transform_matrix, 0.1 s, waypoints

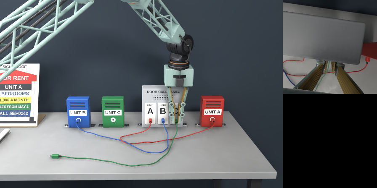R 964 -166 61, 4 3 -100, 56 -83 0, 13. Base. Camera -195 -757 584, 79 53 -30, 56 -83 0
matrix: 0.824 0.565 0.039 0.964 0.564 -0.825 0.032 -0.166 0.050 -0.005 -0.999 0.061; gripper: 0.013
base: 0.000 0.000 0.000

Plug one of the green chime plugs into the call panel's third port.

matrix: 0.824 0.565 0.042 0.972 0.564 -0.825 0.032 -0.162 0.053 -0.002 -0.999 0.061; gripper: 0.000
base: 0.000 0.000 0.001
